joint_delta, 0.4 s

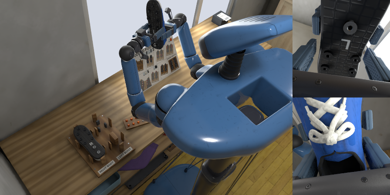R joints 5 42 94 109 -99 153, 537 -46 1454, -26 96 10, 93 28 -24, 82. L joints -6 36 122 70 -78 -6, 544 -36 1497, 30 -95 6, 93 28 -25, 94. Torso joints 809. Base. Camera -356 683 2388, 49 -38 -79, -57 -82 4

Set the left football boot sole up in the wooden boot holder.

R499500501500501500490 L488499495490508497500 B500500500
